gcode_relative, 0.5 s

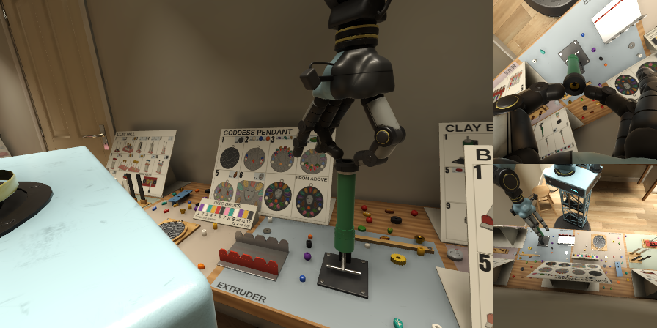R 532 39 1027, 1 4 -100, 24 97 4, 28, tips 0 -27 157, 30 106 171, 0 24 160, -30 106 171. Camera 153 -163 1141, 59 77 -26, 78 -62 -8

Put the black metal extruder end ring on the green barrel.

G91 G1 X-0.9 Y-1.9 Z-1.1 A0.1 B0.0 C-49.7 S13.5
